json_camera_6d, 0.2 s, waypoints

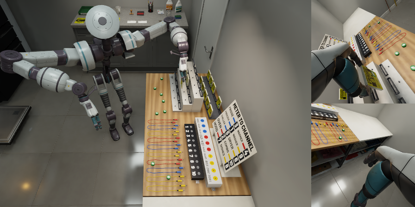R -425 119 1379, -1 68 73, 50 64 -58, 119, tips 21 -14 152, 30 130 154, 6 130 155. L 235 -229 1670, 15 68 71, -2 -72 69, 45, tips 22 -13 153, 21 -102 154, 9 -56 78. Base. Camera 2194, 1 -68 -73
{"right": {"position": [-0.425, 0.119, 1.379], "rotation": [0.863, -0.361, 0.353, 0.504, 0.637, -0.583], "gripper": 0.119, "thumb": [0.021, -0.014, 0.152], "index": [0.030, 0.130, 0.154], "middle": [0.006, 0.130, 0.155]}, "left": {"position": [0.235, -0.229, 1.670], "rotation": [-0.989, 0.112, 0.094, -0.016, -0.721, 0.693], "gripper": 0.045, "thumb": [0.022, -0.013, 0.153], "index": [0.021, -0.102, 0.154], "middle": [0.009, -0.056, 0.078]}, "base": [0.000, 0.000, 0.000]}

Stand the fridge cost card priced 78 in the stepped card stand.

{"right": {"position": [-0.424, 0.119, 1.379], "rotation": [0.864, -0.360, 0.353, 0.504, 0.637, -0.583], "gripper": 0.119, "thumb": [0.021, -0.014, 0.152], "index": [0.030, 0.130, 0.154], "middle": [0.006, 0.130, 0.155]}, "left": {"position": [0.224, -0.196, 1.704], "rotation": [-0.990, 0.105, 0.090, -0.013, -0.719, 0.695], "gripper": 0.030, "thumb": [0.023, -0.034, 0.151], "index": [0.023, -0.082, 0.152], "middle": [0.009, -0.056, 0.078]}, "base": [0.000, 0.000, 0.000]}
